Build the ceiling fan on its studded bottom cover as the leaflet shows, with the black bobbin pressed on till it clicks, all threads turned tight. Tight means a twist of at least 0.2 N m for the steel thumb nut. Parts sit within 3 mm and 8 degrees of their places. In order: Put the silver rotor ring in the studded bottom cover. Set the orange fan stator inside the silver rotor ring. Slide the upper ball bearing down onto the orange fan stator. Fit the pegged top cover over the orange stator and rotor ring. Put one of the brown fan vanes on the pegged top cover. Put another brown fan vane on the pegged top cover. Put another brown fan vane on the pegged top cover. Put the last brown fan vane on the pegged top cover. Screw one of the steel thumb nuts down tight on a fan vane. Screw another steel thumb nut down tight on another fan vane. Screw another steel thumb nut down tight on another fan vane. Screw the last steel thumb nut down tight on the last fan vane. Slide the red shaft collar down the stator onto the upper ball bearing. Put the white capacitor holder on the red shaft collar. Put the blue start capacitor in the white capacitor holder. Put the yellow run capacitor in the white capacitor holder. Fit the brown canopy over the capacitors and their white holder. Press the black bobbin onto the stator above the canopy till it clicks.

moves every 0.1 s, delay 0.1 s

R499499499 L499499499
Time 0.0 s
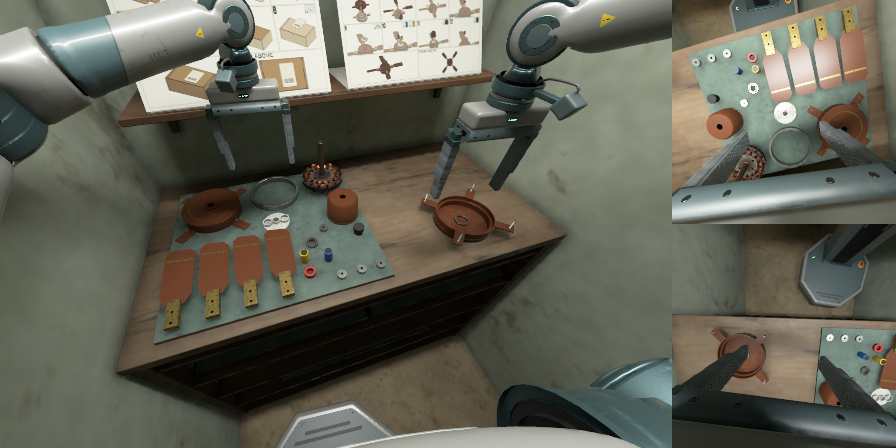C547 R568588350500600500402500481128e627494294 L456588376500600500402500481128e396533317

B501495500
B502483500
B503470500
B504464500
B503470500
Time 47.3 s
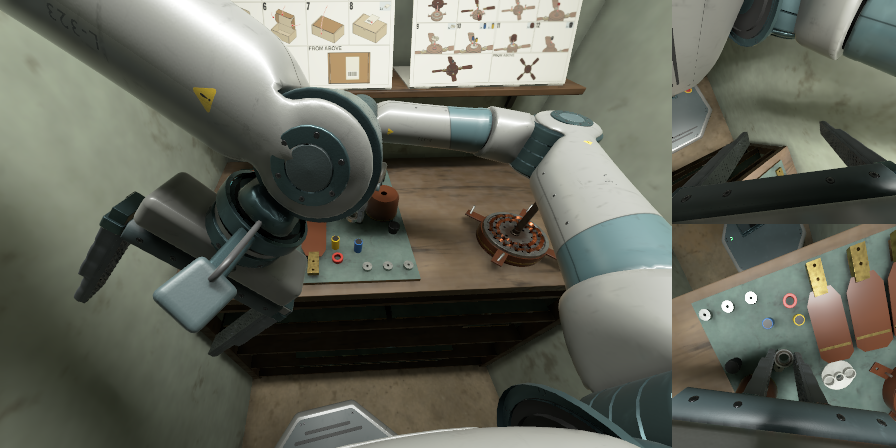C547 R513621367500600501410500543034e595558344 L450573276430570489429432517128e424488302

R571452498e555476471
R575458498e558483466
R577462498e556486463
R579467498
R580470498
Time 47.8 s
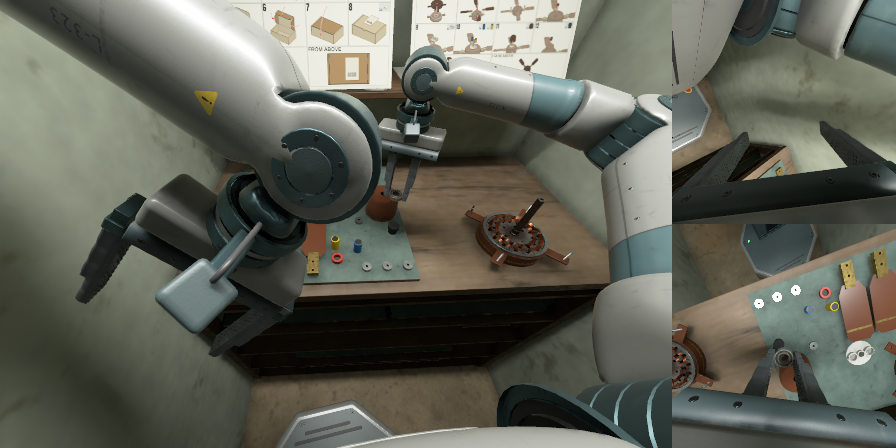C547 R540603366500600501410499543034e617549332 L450573276430570489429432517128e424489303

R582474497
R583476497
R583480497
R584482498e538501456
R584485498e534501457
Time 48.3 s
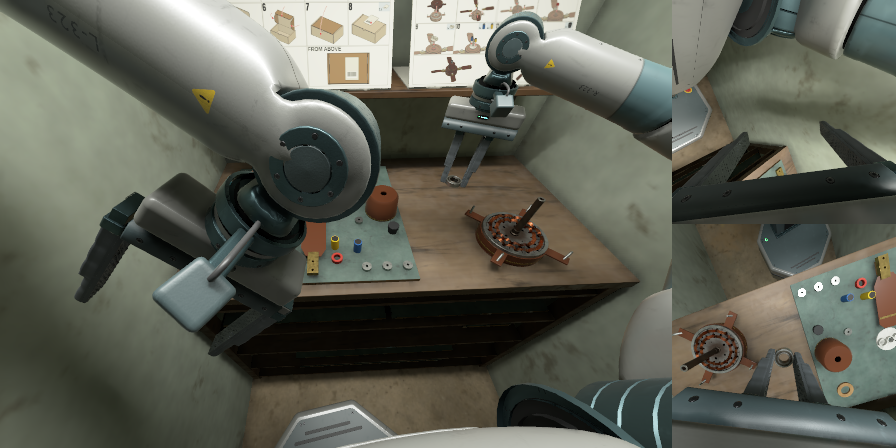C547 R572593366499600500410499543034e637548314 L450573276430570489429432517128e423489303

R585488498e531501457
R585493497
R584498498
R578507497
R569515498
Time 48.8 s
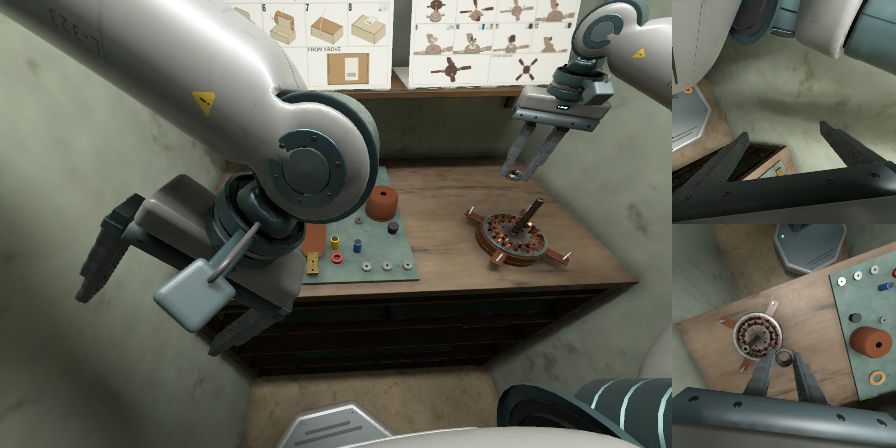C547 R606589365499600500410499543034e649549297 L450573276430570489429432517128e423489303

R549521498
R530522499
R514516498
hold
hold
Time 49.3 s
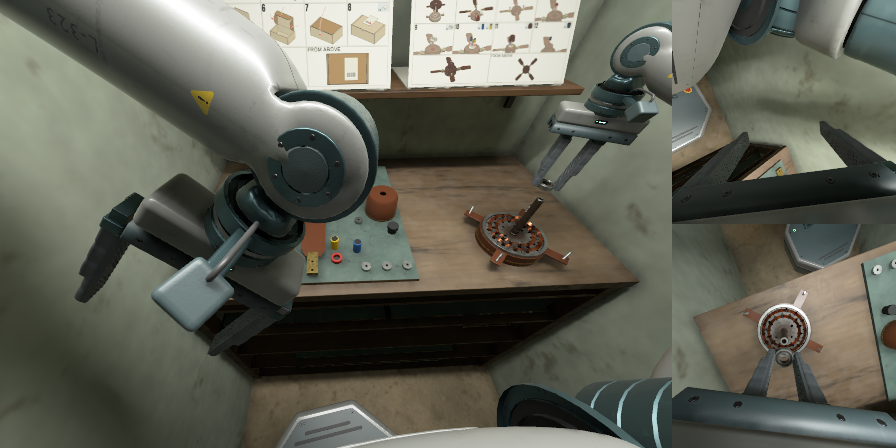C547 R625597365500600500410500543034e654553288 L449573276430570489429432517128e422489303

hold
R499499499
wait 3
R498498499
hold
hold
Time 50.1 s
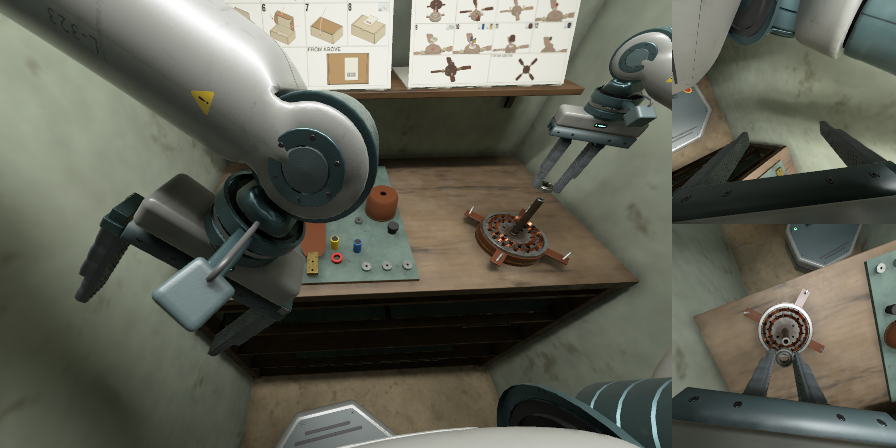C547 R626598365500600500410500543034e654553288 L449573276430570489429432517128e423489303

hold
R496501493
R493503487
R492505483
R492504482
R494504487
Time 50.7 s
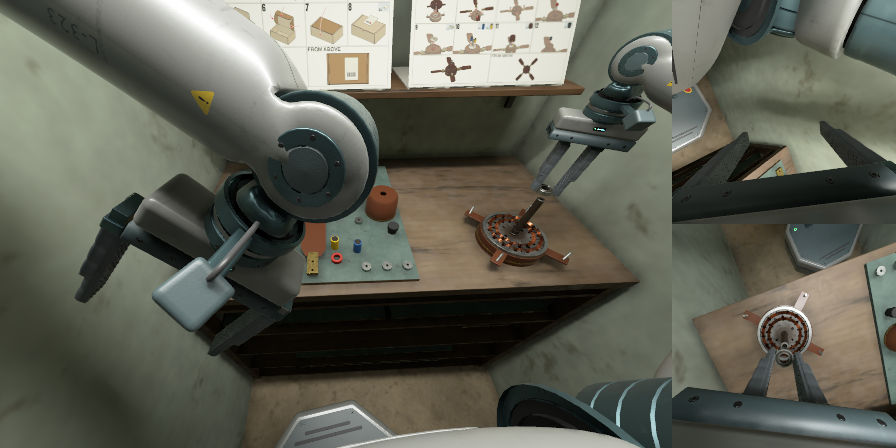C547 R624599362501600500410500543034e655553286 L449573276430570489429432517128e423489303

R496505492
R497508497
R499511498
R499513499
R499515499
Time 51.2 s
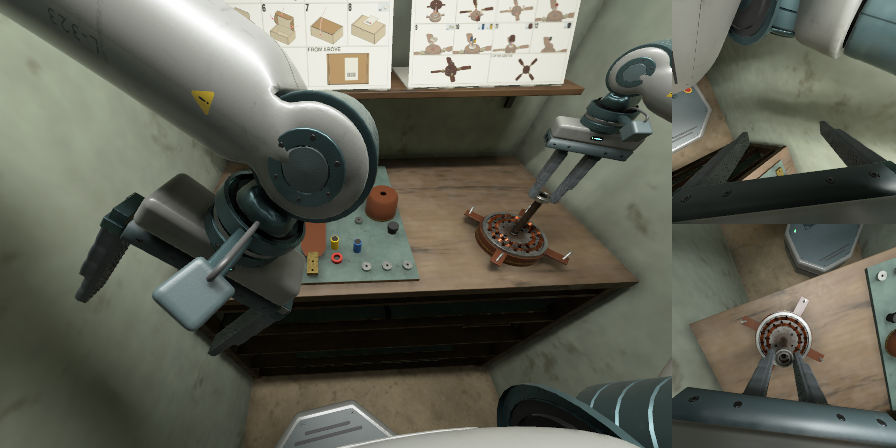C547 R623601360500600500410500543034e656554284 L449573276430570489429432517128e423489303

hold
R500514499
hold
R500511499
hold
